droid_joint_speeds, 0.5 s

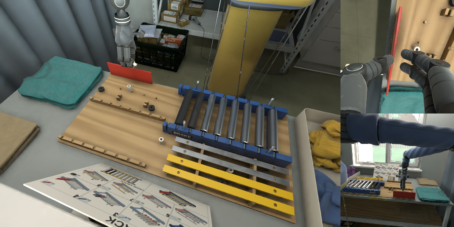R joints 88 89 -107 123 -70 -13 120, 489 -576 130, 8 0 -100, 100 3 8, 13, tips 0 -18 176, 15 17 178, -15 17 178. Torso joints 824. Base. Camera 1105 -225 653, -57 -14 -81, -24 97 0

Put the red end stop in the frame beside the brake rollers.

[-0.01, 0.03, 0.02, -0.04, -0.04, 0.02, 0.13, 0.90, 0.000, 0.000, 0.000, 0.000, 0.000, 0.000, 0.000, 0.000, 0.000, 0.002, 0.000, 0.000, 0.000]
